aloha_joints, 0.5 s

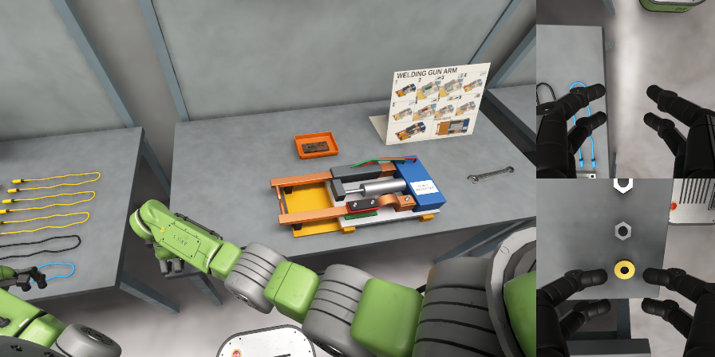R joints -51 32 15 37 153 98 20, 414 238 17, -1 5 -100, -100 -2 1, 34, tips 18 -25 131, 18 25 131, -18 25 130, -18 -25 130. L joints 56 -17 68 62 61 -149 5, 304 534 164, 0 0 -100, -100 -1 0, 45, tips 19 31 146, 18 -31 146, -18 -31 147, -18 31 146. Torso joints 815. Base. Head -9 54. Camera 105 -6 820, 57 -9 -81, -15 -99 0
[0.984, -0.289, 1.181, 1.084, 1.067, -2.602, 0.094, 0.36, 0.019, 0.031, 0.146, 0.018, -0.031, 0.146, -0.018, -0.031, 0.147, -0.018, 0.031, 0.146, -0.897, 0.561, 0.260, 0.641, 2.664, 1.708, 0.355, 0.27, 0.018, -0.025, 0.131, 0.018, 0.025, 0.131, -0.018, 0.025, 0.130, -0.018, -0.025, 0.130, 0.815, 0.000, 0.000, 0.000, -0.151, 0.949]

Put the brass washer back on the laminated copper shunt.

[0.985, -0.287, 1.181, 1.081, 1.068, -2.602, 0.094, 0.36, 0.019, 0.031, 0.146, 0.018, -0.032, 0.146, -0.018, -0.031, 0.147, -0.018, 0.031, 0.146, -0.905, 0.599, 0.227, 0.616, 2.687, 1.664, 0.382, 0.27, 0.018, -0.025, 0.130, 0.018, 0.025, 0.131, -0.018, 0.025, 0.130, -0.018, -0.025, 0.131, 0.815, 0.000, 0.000, 0.000, -0.151, 0.949]
